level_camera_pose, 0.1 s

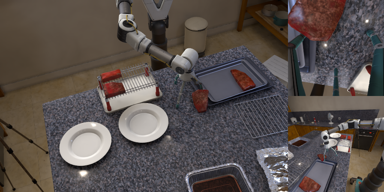R 152 1246 1177, -3 99 10, -100 -2 -4, 175, tips 0 -104 196, 95 56 194, -80 46 200. Base. Camera 1258, -5 73 68, 100 7 0
R538811544497599510400498496175t500500500i500500500m500500500 B500500500

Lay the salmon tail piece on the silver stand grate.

R537814545499599516400499497175t500504502i493504501
